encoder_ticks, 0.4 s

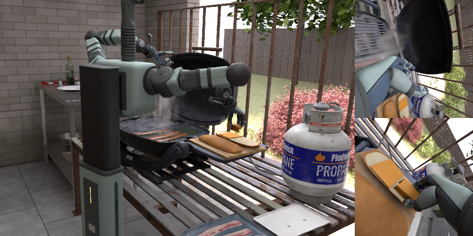R joints 135 75 43 133 66 29 -24, 420 -338 364, 0 1 -100, 97 -25 0, 25, tips 13 20 104, 18 57 105, 4 57 105, -10 53 102. L joints 148 55 75 139 60 12 113, 465 112 659, 68 -73 1, -48 -43 76, 39, tips 12 -4 104, 13 -74 105, 6 -37 62, -8 -34 55. Torso joints 780. Base. Camera -920 -1137 772, 73 64 -24, 66 -75 2
3579,2899,2542,3566,2803,2374,1778,25,13,20,104,18,57,105,4,57,105,-10,53,102,3729,2670,2901,3632,2733,2187,3332,39,12,-4,104,13,-74,105,6,-37,62,-8,-34,55,780,0,0,2048

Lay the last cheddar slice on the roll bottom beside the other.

3578,2893,2542,3565,2803,2374,1784,24,12,21,104,18,57,104,4,57,105,-10,53,102,3727,2675,2900,3632,2732,2187,3327,39,12,-3,105,13,-75,105,6,-37,62,-8,-34,55,780,-7,-17,2034
